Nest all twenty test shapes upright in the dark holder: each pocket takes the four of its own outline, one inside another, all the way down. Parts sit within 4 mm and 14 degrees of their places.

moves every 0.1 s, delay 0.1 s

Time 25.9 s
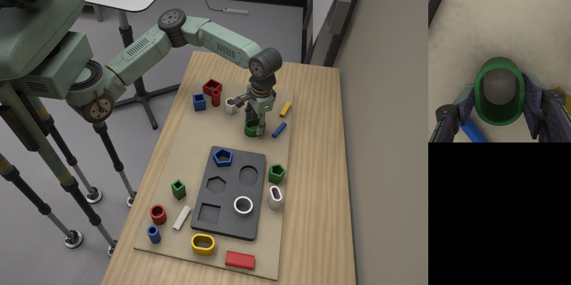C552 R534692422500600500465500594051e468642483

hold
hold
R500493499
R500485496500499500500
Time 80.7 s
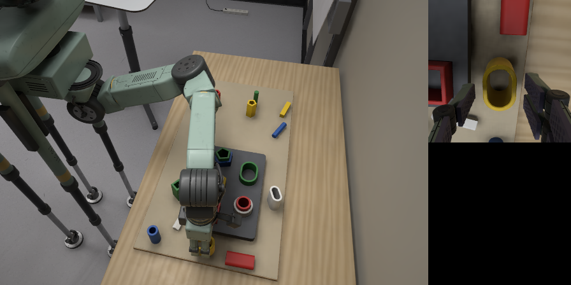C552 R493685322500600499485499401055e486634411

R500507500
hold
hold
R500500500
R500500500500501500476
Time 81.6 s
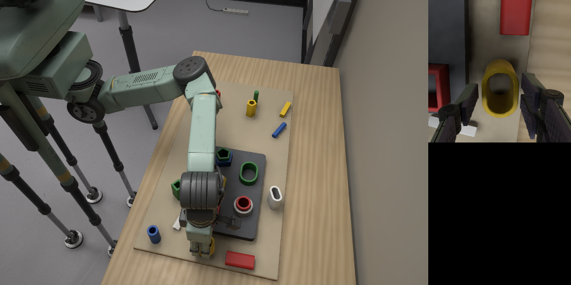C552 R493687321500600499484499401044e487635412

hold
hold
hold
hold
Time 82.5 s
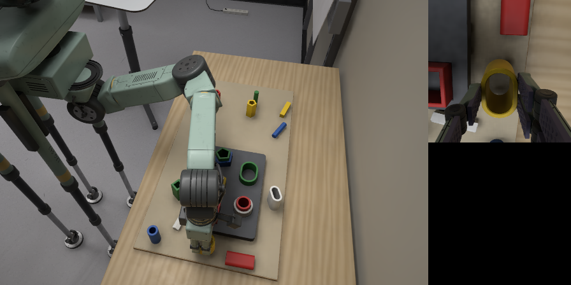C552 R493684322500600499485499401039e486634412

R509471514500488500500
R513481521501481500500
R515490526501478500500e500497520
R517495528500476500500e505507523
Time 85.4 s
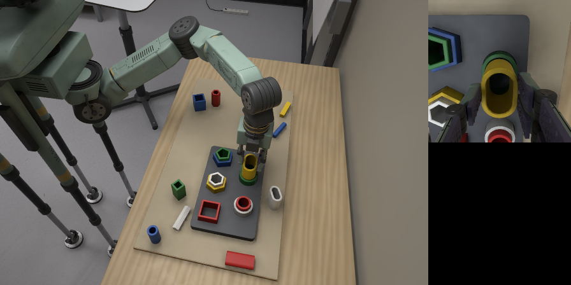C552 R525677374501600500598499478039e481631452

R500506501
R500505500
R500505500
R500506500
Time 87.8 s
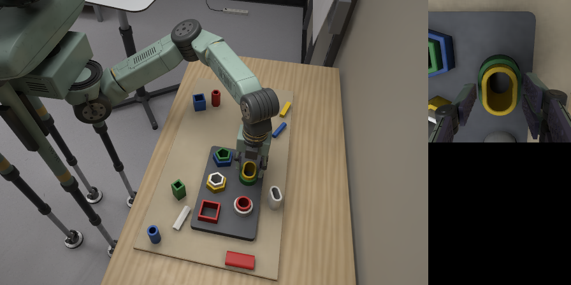C552 R525684375501600500598499478052e482634453

R489482521500505500500
R483488532500511501500
R478495541500517501500e482506540
R476499545500521501500e479511544
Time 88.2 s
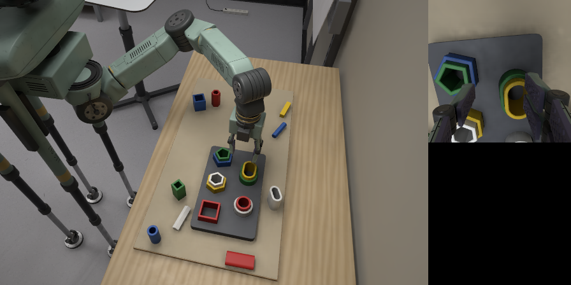C552 R520677385501600500594499466055e478631461

R476500546500522500500e476512543
R476501544500522501500
R476502544501522501500
R476502545501522501500
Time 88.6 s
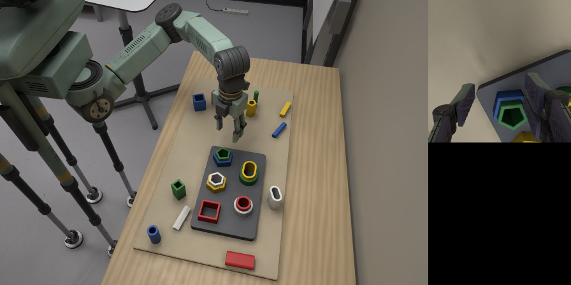C552 R510677405501600499578499438055e467636481

R477501545500522501500e463504533
R476501546500523501500e458501532
R476501545501522501500e455499529
R476502545501522501500e455502526
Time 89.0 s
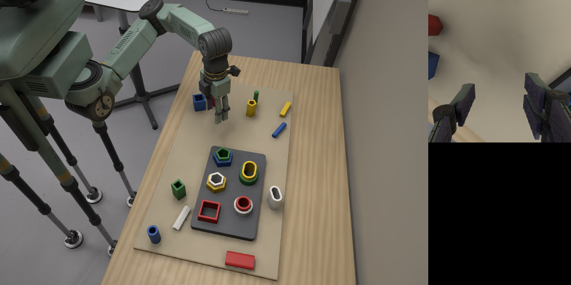C552 R499678425501600499553499415055e452639496

R476502545501522501500e453501522
R478503542500518501500e454503519
R480504537500513501500e455497513
R485507528500507501500e466498508
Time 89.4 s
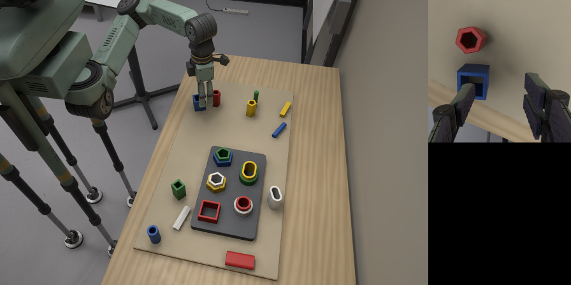C552 R490679444500600499527499404055e431640507

R491508517
R497506507501500500500
R499503502501500500500
hold
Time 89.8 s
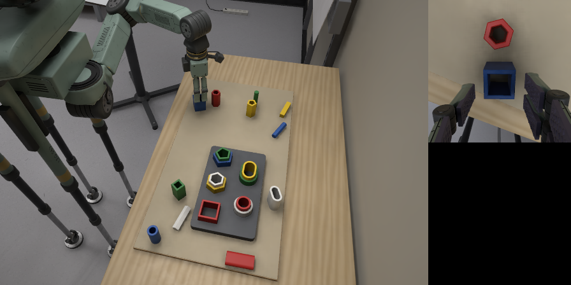C552 R486682451500600499523499403055e421641510

hold
R500506500
R501513500500501500500
R501514501
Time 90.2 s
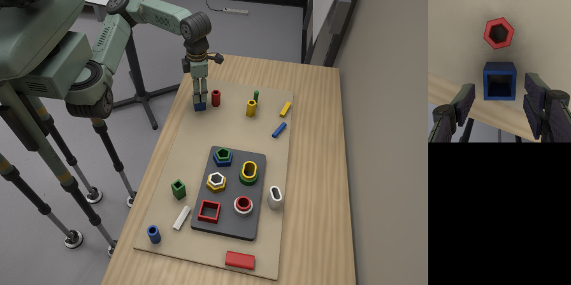C552 R486683451500600500522500403055e421641510

R500511500
hold
R500502500
hold
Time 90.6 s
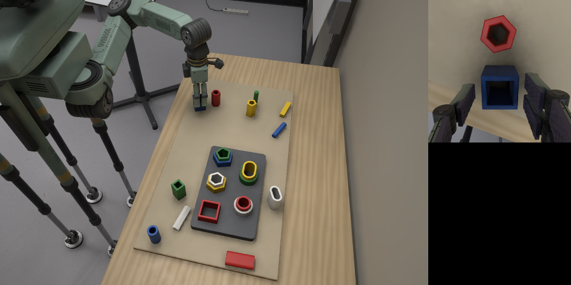C552 R487687451500600500522500402055e421644510

hold
R500500500500500500476
hold
hold
hold
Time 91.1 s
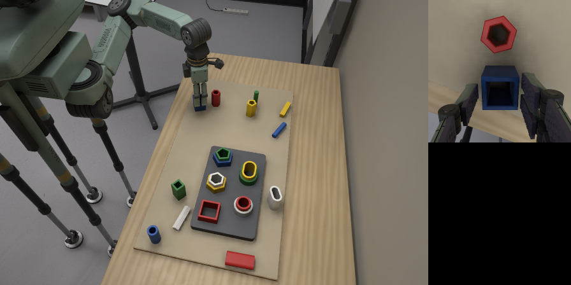C552 R487687451500600500522500402044e421644510

hold
hold
hold
hold
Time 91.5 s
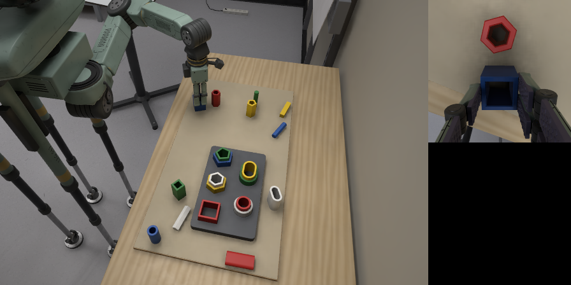C552 R487687451500600500522500402039e421644510

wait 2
R500491500
R500480499
R500471495
R501466489500501500500
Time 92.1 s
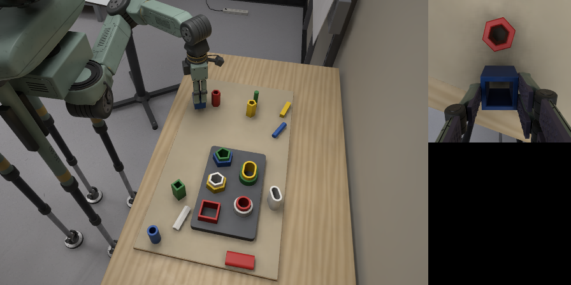C552 R487683451500600500522500402039e421642510

R503471475501502500500
R505480460500504500500
R506491452500506501500
R506497449500506500500
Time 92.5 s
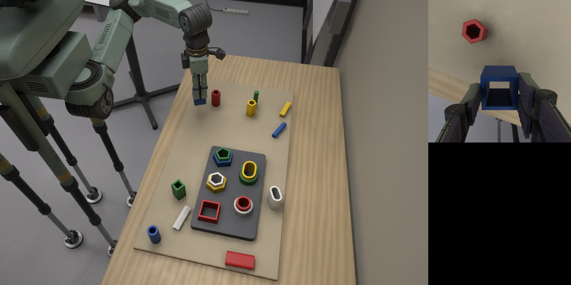C552 R488671437500600500517500401039e432630502

R506500447500506500500
R505501447499507500500e544498476
R505501447499507500500e548506474
R506501449499507500500e542500470
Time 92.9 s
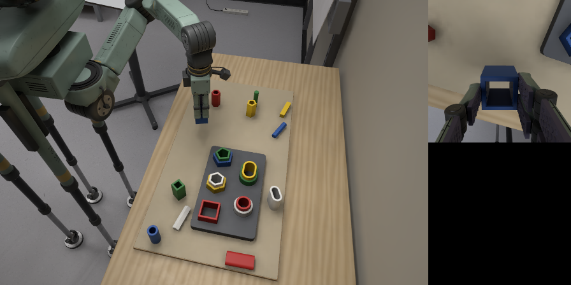C552 R490670417499600501508501400039e446627493

R506500447499507499500e542502466
R506500447499507499500e543506462
R506501447499507500500e537503459
R506500448499507500500e529496457
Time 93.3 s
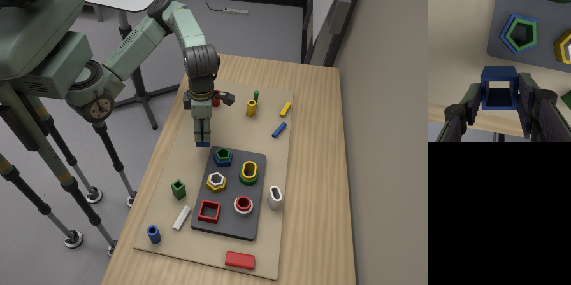C552 R492671391499600501496501400039e469628473

R506500448500507499500e530503455
R506500448500507499500e532511452
R506501447499507500500e526508451
R506501448499506500500e517501452
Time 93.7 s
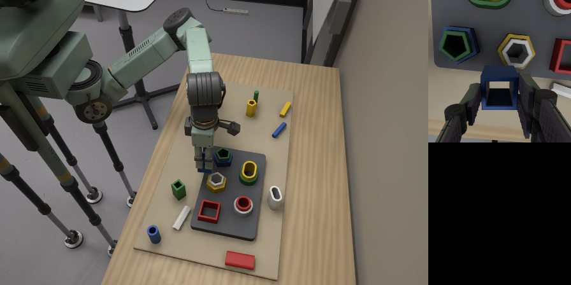C552 R494671371499600501487501401039e479629457

R506502450499505499500e512499453
R505505455499504499500e509501458
R504508468e506503471
R503510481e504505484
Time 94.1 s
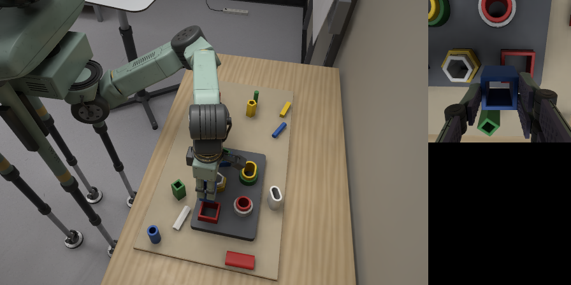C552 R496672347499600501479501402039e485630433

R502506492
hold
hold
R500501501
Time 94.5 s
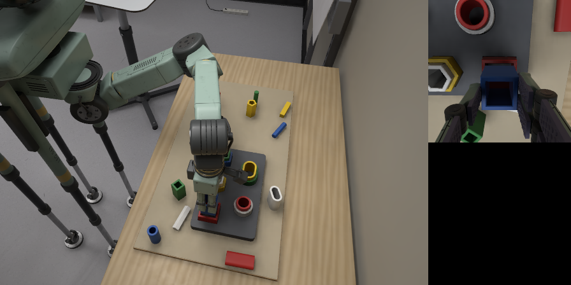C552 R497674344499600500479500402039e486631432

R500503501
R500505500500501500500
R500505500
R500506500
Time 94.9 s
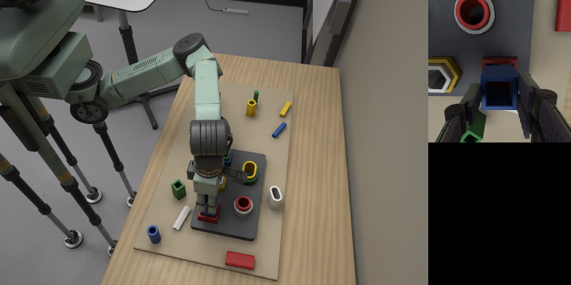C552 R497675344500600500478500402039e486631432

R500505501
R500505500
R500505500
R500506500
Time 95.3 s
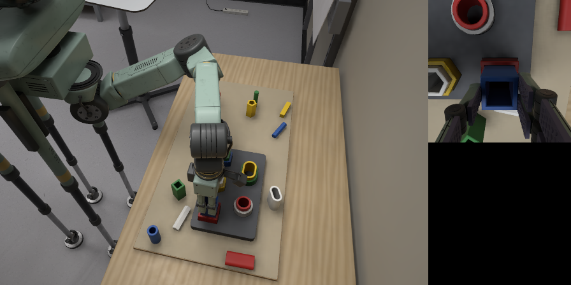C552 R497678344499600500478500402039e486633432

R500506500
R500505500
R501505500
R501506500
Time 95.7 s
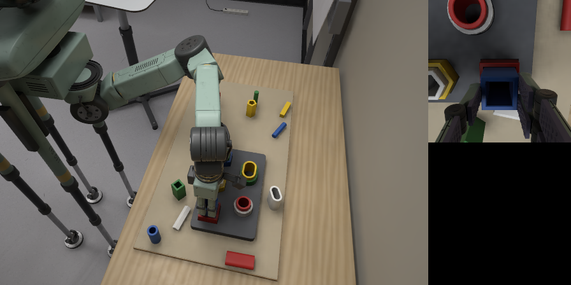C552 R496680344500600500478500402039e487633433

R500506500
R500505500
R500505500
R500505500
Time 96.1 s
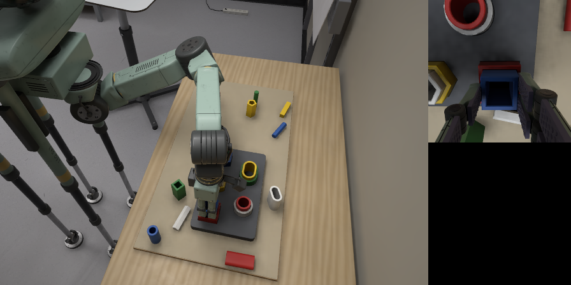C552 R497683344499600500478500402039e487635433

R500506500
R500506500
R500505500
hold
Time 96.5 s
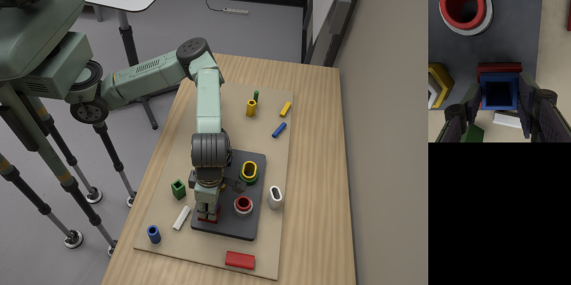C552 R497686344499600500478500402039e487636433

hold
R500501500500500500513
hold
hold
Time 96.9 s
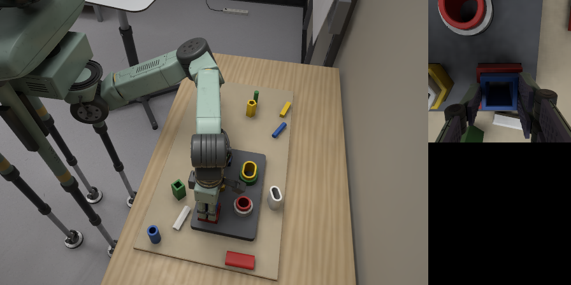C552 R497686344500600500478500402043e488636433

hold
hold
hold
R500492500
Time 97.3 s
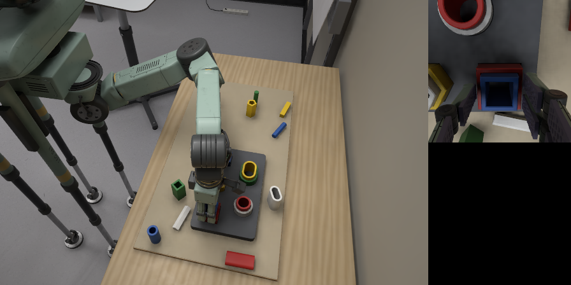C552 R497686344500600500478500402052e488636433

R498484500
R490480496
R480481490
R469486485
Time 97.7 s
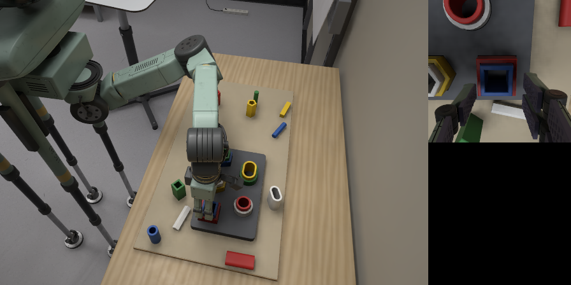C552 R494679343500600500478500402052e487633432

R460491481500501500500
R457495479e502501477
R456498479500501500500e505509473
R459500480e501504474
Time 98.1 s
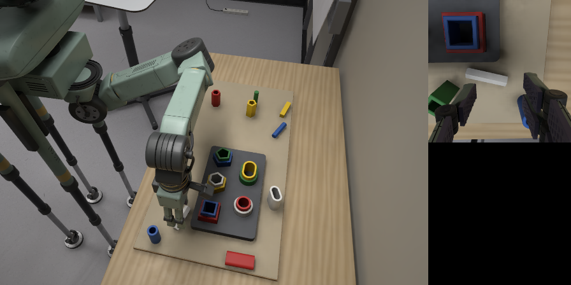C552 R474676334500600500477500403052e486631422

R462502482
R474505487
R484507492
R493505497
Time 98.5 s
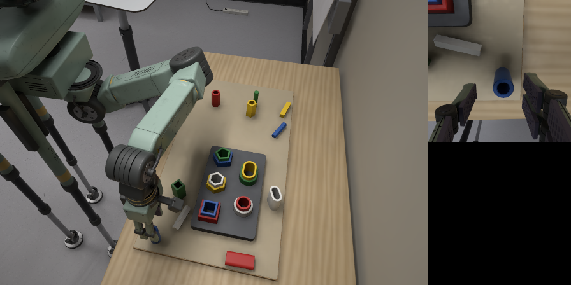C552 R462677328501600500477500403052e485630415

hold
hold
hold
R500507500500501500489
R500514500
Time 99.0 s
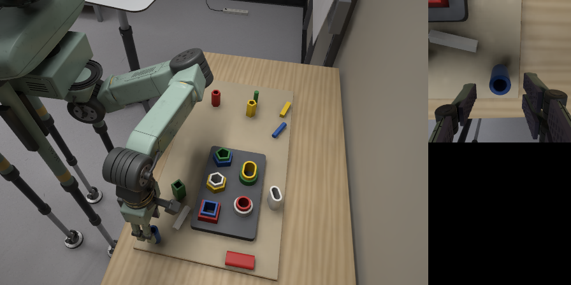C552 R461678328500600500477500403052e485630414

R500515500
R500512500
R500507500
hold
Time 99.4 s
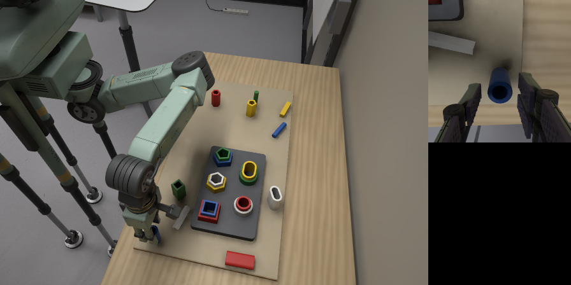C552 R461684328500600500476500403041e486633414

hold
R500500500500501501478
hold
R500500500500500500500
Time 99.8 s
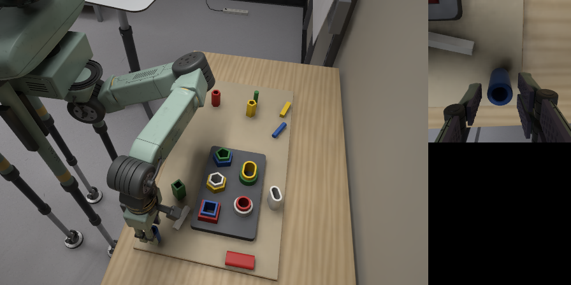C552 R461685328499600500475500403038e486633414

hold
hold
hold
hold
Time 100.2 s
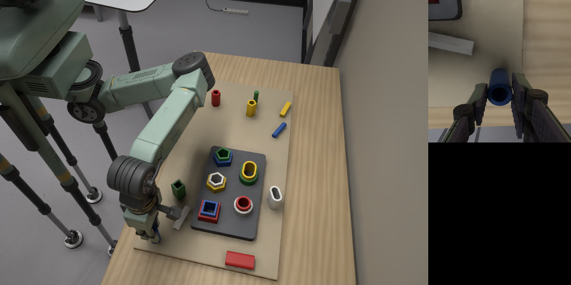C552 R461685328500600500475500403027e486633414

R500500500500500500490
hold
hold
hold
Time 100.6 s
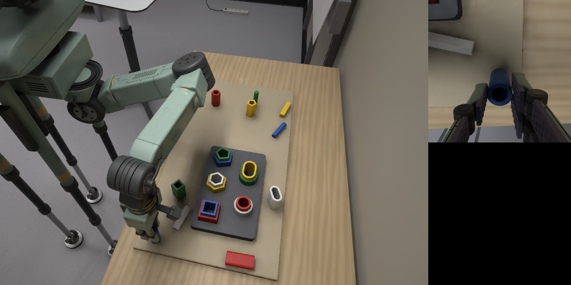C552 R461685328500600500475500403026e486633414

hold
R500491500
R501481500
R506471502
R515467505
